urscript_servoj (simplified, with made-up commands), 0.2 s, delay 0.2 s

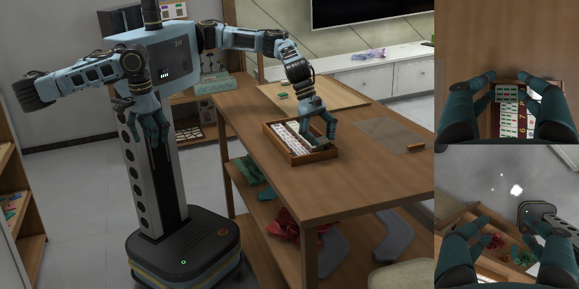R joints 92 83 -77 124 -81 102 41, 373 -330 188, 0 0 -100, -100 -1 0, 56, tips 19 -36 131, 19 36 131, -19 36 131, -19 -36 131. L joints 81 25 -87 72 67 -64 104, 652 98 73, 44 -11 -89, -57 -81 -18, 33, tips 18 25 131, 19 -24 131, -19 -26 131, -19 26 131. Torso joints 603. Base. Camera 1272 -963 648, -65 64 -42, 73 67 -11
right: servoj([1.6116, 1.4553, -1.3459, 2.1639, -1.4188, 1.7800, 0.7113])
right: rq_move(128)
right: set_thumb([0.019, -0.036, 0.131])
right: set_index([0.019, 0.036, 0.131])
right: set_middle([-0.019, 0.036, 0.131])
right: set_ring([-0.019, -0.036, 0.131])
left: servoj([1.4186, 0.4396, -1.5256, 1.2634, 1.1686, -1.1228, 1.8150])
left: rq_move(180)
left: set_thumb([0.018, 0.025, 0.131])
left: set_index([0.019, -0.024, 0.131])
left: set_middle([-0.019, -0.026, 0.131])
left: set_ring([-0.019, 0.026, 0.131])
set_torso([0.603])
set_base([0.000, 0.000, 0.0000])

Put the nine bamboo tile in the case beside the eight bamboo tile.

right: set_index([0.019, 0.035, 0.131])
left: servoj([1.4037, 0.4464, -1.5297, 1.2724, 1.1574, -1.1087, 1.8241])
left: rq_move(178)
left: set_index([0.019, -0.025, 0.131])
left: set_middle([-0.019, -0.015, 0.129])
left: set_ring([-0.019, 0.014, 0.128])
set_base([0.000, 0.000, 0.0001])
